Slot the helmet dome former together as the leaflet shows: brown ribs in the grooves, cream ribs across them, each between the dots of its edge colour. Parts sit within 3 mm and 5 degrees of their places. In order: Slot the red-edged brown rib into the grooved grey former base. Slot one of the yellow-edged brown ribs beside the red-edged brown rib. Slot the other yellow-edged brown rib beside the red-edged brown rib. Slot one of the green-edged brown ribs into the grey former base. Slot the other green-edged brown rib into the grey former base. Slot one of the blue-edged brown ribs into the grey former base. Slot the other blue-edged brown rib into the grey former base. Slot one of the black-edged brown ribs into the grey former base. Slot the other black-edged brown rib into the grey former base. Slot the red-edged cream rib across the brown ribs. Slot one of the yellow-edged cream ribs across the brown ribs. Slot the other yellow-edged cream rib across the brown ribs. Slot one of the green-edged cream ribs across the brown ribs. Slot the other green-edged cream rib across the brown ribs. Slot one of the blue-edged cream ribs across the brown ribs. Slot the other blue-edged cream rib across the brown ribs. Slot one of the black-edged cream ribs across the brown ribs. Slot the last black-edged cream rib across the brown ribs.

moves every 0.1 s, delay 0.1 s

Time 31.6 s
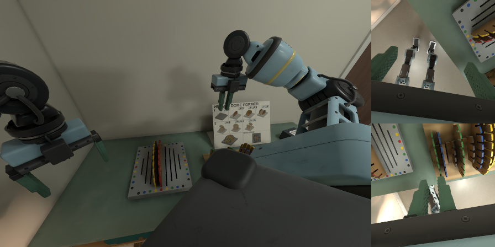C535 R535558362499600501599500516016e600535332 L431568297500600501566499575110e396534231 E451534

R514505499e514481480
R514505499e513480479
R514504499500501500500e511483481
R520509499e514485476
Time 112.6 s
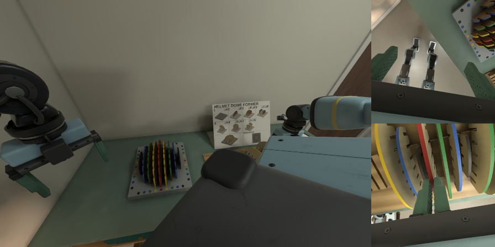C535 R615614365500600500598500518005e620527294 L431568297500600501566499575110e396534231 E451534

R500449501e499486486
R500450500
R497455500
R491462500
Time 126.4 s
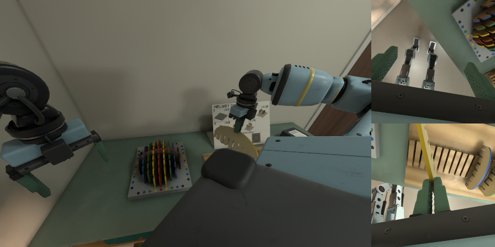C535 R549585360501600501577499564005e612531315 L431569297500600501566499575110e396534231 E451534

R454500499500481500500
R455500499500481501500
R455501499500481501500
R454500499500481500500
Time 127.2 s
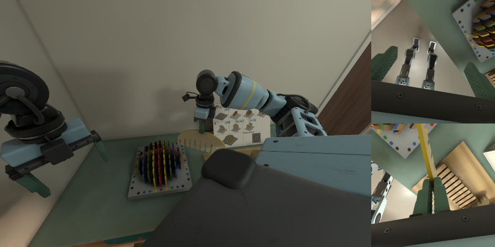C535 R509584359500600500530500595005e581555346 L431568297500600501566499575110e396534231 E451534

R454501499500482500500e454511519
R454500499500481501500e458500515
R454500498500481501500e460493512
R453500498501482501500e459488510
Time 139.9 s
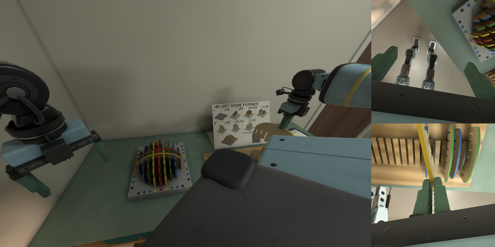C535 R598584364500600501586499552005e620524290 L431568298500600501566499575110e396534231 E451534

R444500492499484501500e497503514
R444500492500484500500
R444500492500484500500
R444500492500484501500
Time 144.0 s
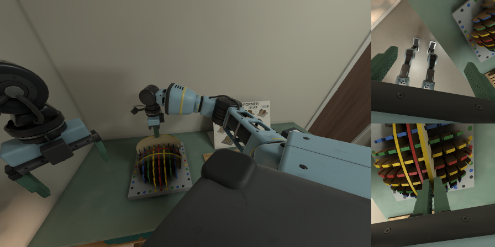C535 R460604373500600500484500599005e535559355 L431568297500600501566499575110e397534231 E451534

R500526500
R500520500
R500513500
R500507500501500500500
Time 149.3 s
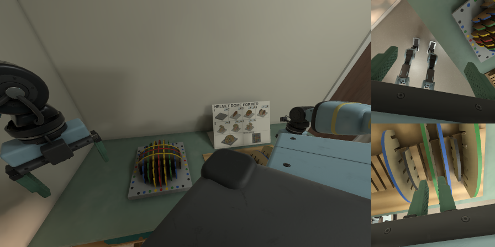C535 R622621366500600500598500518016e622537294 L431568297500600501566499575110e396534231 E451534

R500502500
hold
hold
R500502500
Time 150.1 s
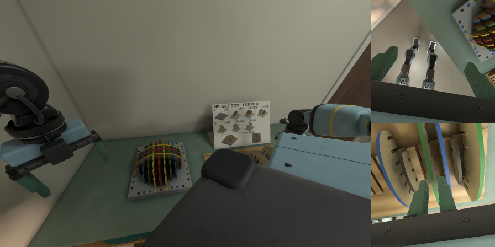C535 R622626366500600500599500517016e622538295 L431568297500600501566499575110e396534231 E451534

R500506500
hold
hold
R500500500500500500484
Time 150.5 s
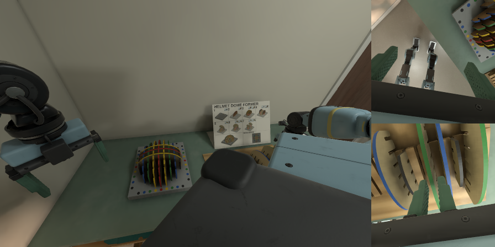C535 R622627366500600500599500517016e622539296 L431568297500600501566499575110e396534231 E451534

hold
hold
hold
R500499500
R500495500
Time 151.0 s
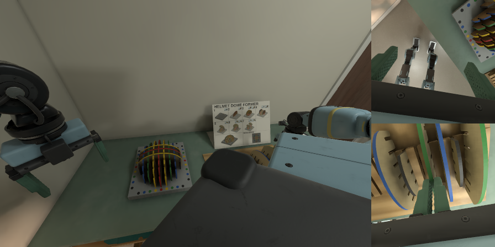C535 R622627366500600500599500517005e622539296 L431568297500600501566499575110e396534231 E451534

R500489500
R500478500
R500467500
R500456500
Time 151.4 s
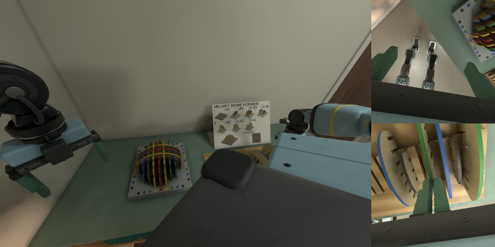C535 R622620366500600500599500517005e622535293 L431568297500600501566499575110e396534231 E451534

R499449500
R500448500e499486490
R498451500
R493459500
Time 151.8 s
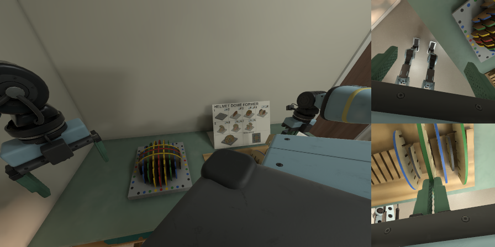C535 R622599366500600500599500517005e622528289 L431568297500600501566499575110e396534231 E451534

R487469499
R476480498500498500500
R466488497500496500500
R456495496500493501500
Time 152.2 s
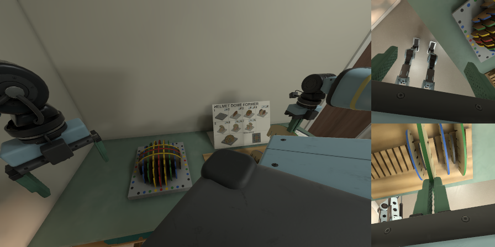C535 R614587365501600500598499519005e621524288 L431568297500600501566499575110e396534231 E451534

R449499496500489501500
R445500495500484500500
R444500495499481500500
R444500495499481501500e497505518
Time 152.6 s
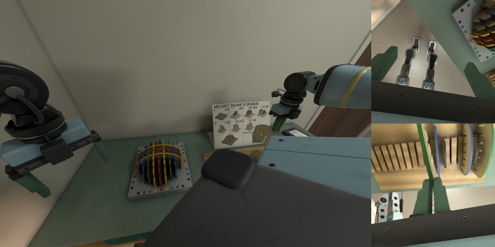C535 R589586363501600500592499540005e619523292 L431568297500600501566499575110e396534231 E451534

R444501494500481501500e496507522
R444500494500480501500e494507526
R444500495500480501500e491508531
R444501495500481500500e488510535
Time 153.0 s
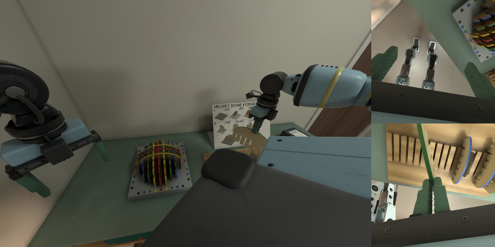C535 R568586361500600500578500562005e617526303 L431568298500600501566499575110e396534231 E451534

R444500495500481500500e485513538
R444500495500480500500
R444500495500480501500
R444500494499481501500
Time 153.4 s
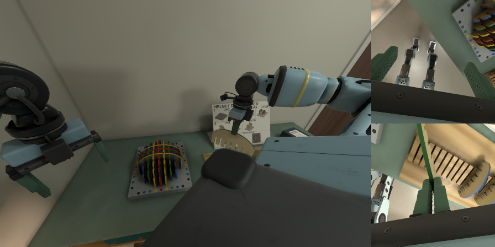C535 R544586359500600501557499582005e609533321 L431568297500600501566499575110e396534231 E451534

R444500494499481500500
R443501495500480500500
R444501495500480500500
R444500495500481500500
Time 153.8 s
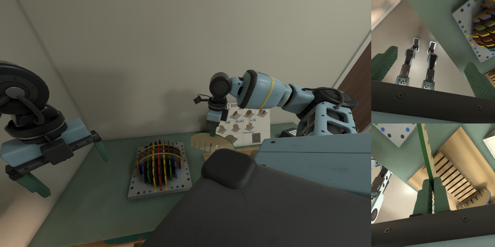C535 R520586356500600500531500595005e590549341 L431568297500600501566499575110e396534231 E451534

R444500495500481501500e440533531
R443500494500480501500e443518524
R444500494501481500500e444505519
R444500494501484500500e446495515
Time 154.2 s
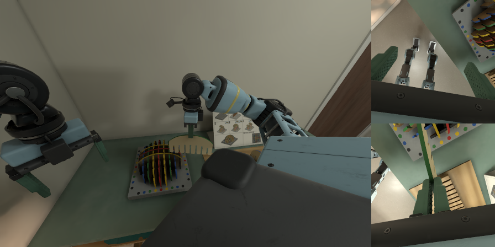C535 R496586354500600500502500600005e565559352 L431568298500600501566499575110e396534231 E451534

R445501494500487501500e450489511
R449501495500491501500e456484507
R455501496500495501500e462482504
R465505497e470489501
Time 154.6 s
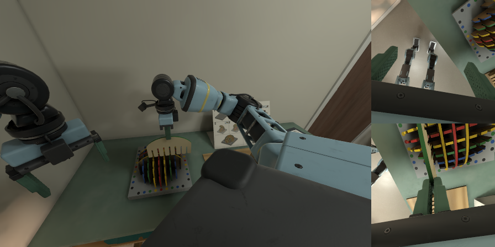C535 R471586351500600500485500599005e545552356 L431568298500600501566499575110e397534231 E451534

R475509498e478499500
R487509499e489503500
R496509500500500500500e496504500
R500505500e500502500
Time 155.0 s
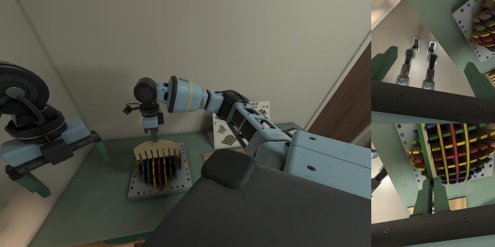C535 R464589351500600500484500599005e539553356 L431568297500600501566499575110e397534231 E451534

hold
hold
hold
R499503501
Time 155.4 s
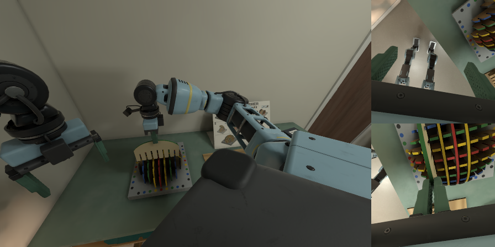C535 R464590351500600500484500599005e539553356 L431568297500600501566499575110e396534231 E451534

R499506501501500501500
R500508500
R501508500
R501513500
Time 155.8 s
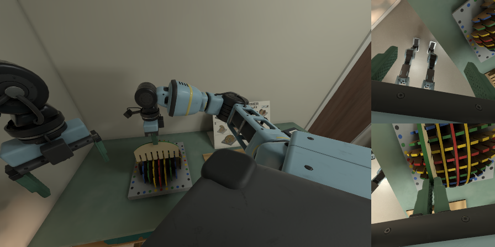C535 R464593351499600501484499599005e540554356 L431568297500600501566499575110e396534231 E451534

R500519500
R500524500
R500526500
R500527500
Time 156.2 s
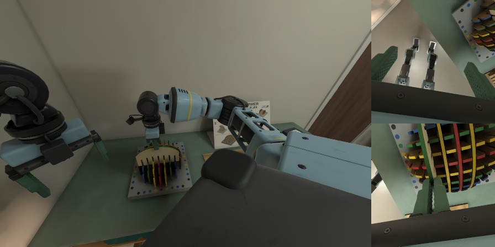C535 R464604351499600501484499599005e541558356 L431568297500600501566499575110e396534231 E451534

R500527500
R500525500
R500522500
R500516500
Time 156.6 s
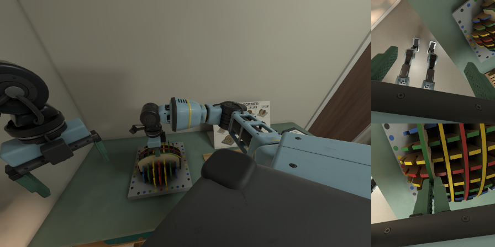C535 R464615351499600501484499599005e541563355 L431568297500600501566499575110e396534231 E451534

R500510500
R500506500
R500504500
R500502500
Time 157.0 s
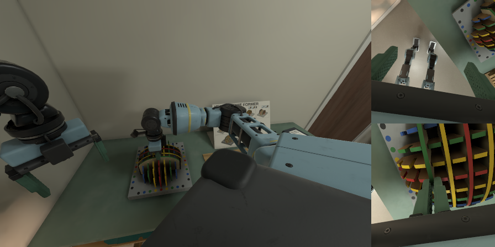C535 R464617351499600501484499599005e542564355 L431568297500600501566499575110e396534231 E451534

R500501500
hold
hold
R500500500500500499510
R500500500500500500508
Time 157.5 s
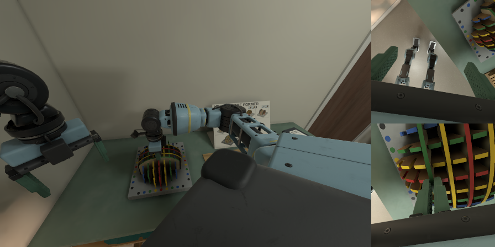C535 R463618351499600501484499599012e541564355 L431568297500600501566499575110e396534231 E451534

R500500500500500500500
hold
R500497500e500495501
R500493500
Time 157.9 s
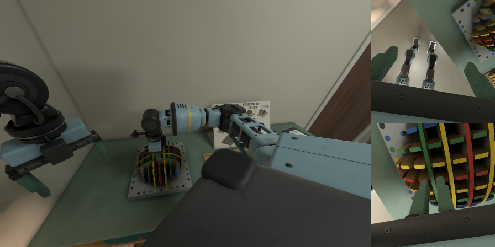C535 R464617351500600501484499599013e541563355 L431568297500600501566499575110e396534231 E451534

R502486500500500500503
R507479500
R514479502
R524485503
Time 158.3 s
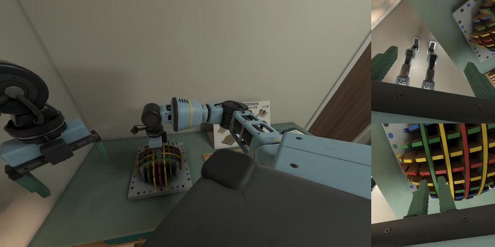C535 R467610351499600501484499599016e544560355 L431568297500600501566499575110e397534231 E451534

R535493504500502500500
R545499505500505500500
R552503505499508500500
R554503505499511500500
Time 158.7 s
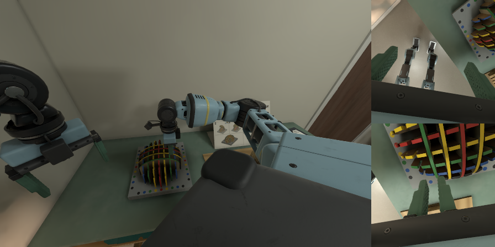C535 R485608353499600501491499600016e563558353 L431568297500600501566499575110e396534231 E451534

R555503505500514500500
R555504505500516500500
R555504506499517499500
R555503506499517499500
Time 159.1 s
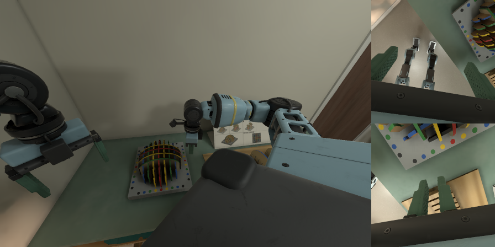C535 R511610356499600501517499599016e585553344 L431568297500600501566499575110e396534231 E451534

R555503506500516500500
R555503506500516500500
R555503505500517500500e537483464
R555503505500517500500
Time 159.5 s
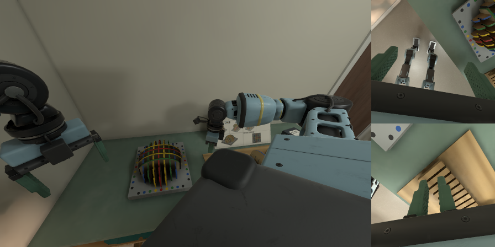C535 R535612359499600501541499591016e603545330 L431568297500600501566499575110e396534231 E451534

R555504506500517500500
R555504506499517499500
R555503506500517500500
R555503506500517500500e518490466
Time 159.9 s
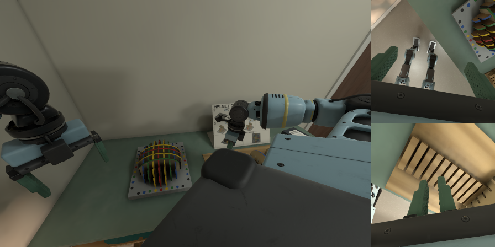C535 R556613361500600501560500580016e614538314 L431569298500600501566499575110e396534231 E451534

R556504506500517500500e515494468
R555504506500516500500
R555503506500516500500
R555503506500517499500
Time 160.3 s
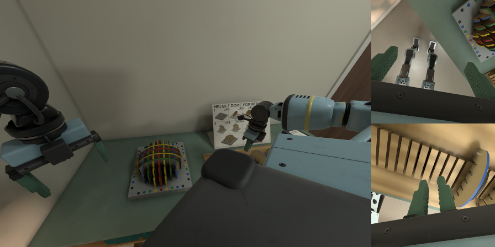C535 R580615363499600500578500563016e620535301 L431568297500600501566499575110e396534231 E451534

R554504506500517499500e506499483
R555504505500517499500e505502486
R555503506500517500500e504502489
R555503506500517500500e502503493
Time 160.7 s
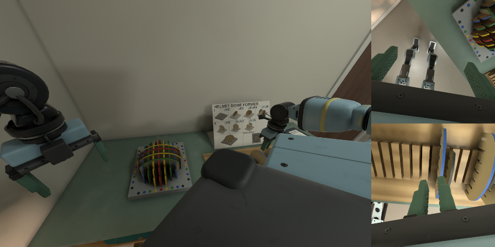C535 R606617366499600500592501538016e622535295 L431568297500600501566499575110e396534231 E451534

R555503506500516500500e502505497
R555504506500514499500e501507501
R552503506500511499500
R547504505500507499500
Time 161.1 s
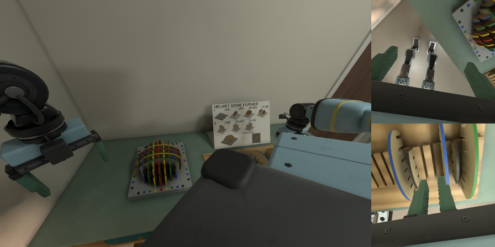C535 R627618368500600500598500521016e622538295 L431568297500600501566499575110e396534231 E451534

R539505504500504500500
R530507503500502499500
R520508502
R510508501
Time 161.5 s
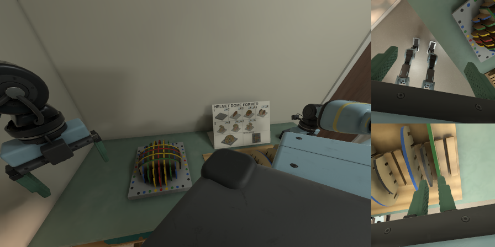C535 R641621369500600500598500517016e622542298 L431568297500600501566499575110e396534231 E451534

R503506501
hold
hold
hold
hold
